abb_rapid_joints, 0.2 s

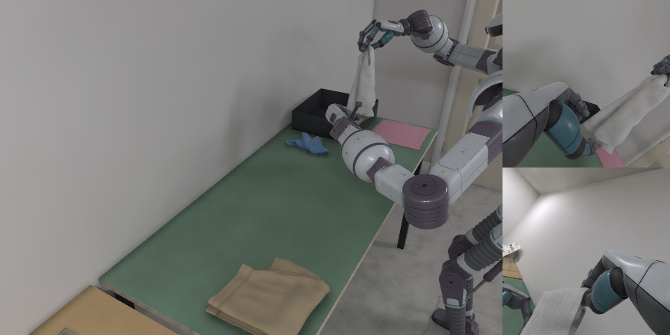R joints 94 50 -50 134 50 -52 46, 605 7 1375, 50 49 -71, 51 49 71, 0, tips 19 48 152, 31 64 155, 5 61 153. L joints 57 73 -46 122 128 -23 22, 590 145 1153, -17 -94 -30, -98 19 -5, 52, tips 21 -22 153, 30 -94 154, 6 -95 155. Torso joints 502. Base. Camera 35 1725 1905, 47 -71 -52, -84 -54 -2
T_ROB_R: MoveAbsJ [94.1,49.6,-49.6,134.4,49.5,-52.4,46.4], vmax, fine, tool0;
T_ROB_R: g_MoveTo 0.0;
T_ROB_R: Set_thumb [19.3,48.2,152.5];
T_ROB_R: Set_index [30.8,63.9,155.3];
T_ROB_R: Set_middle [5.0,61.2,152.8];
T_ROB_L: MoveAbsJ [57.2,72.6,-45.6,122.2,127.6,-23.0,22.0], vmax, fine, tool0;
T_ROB_L: g_MoveTo 52.1;
T_ROB_L: Set_thumb [21.5,-21.8,152.8];
T_ROB_L: Set_index [29.7,-93.9,154.4];
T_ROB_L: Set_middle [6.0,-94.8,155.0];
Set_torso [502.1];
Set_base [0.0,0.0,0.0];

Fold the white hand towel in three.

T_ROB_R: MoveAbsJ [94.1,49.6,-49.6,134.4,49.5,-52.3,46.4], vmax, fine, tool0;
T_ROB_R: Set_thumb [25.5,82.7,136.4];
T_ROB_R: Set_index [27.9,37.6,142.3];
T_ROB_R: Set_middle [6.4,52.8,148.7];
T_ROB_L: MoveAbsJ [57.9,72.4,-46.6,122.2,128.0,-22.8,25.5], vmax, fine, tool0;
T_ROB_L: g_MoveTo 51.9;
T_ROB_L: Set_thumb [21.7,-22.2,152.6];
T_ROB_L: Set_index [29.7,-94.0,154.3];
T_ROB_L: Set_middle [6.0,-94.7,155.0];
Set_base [0.0,0.1,0.0];
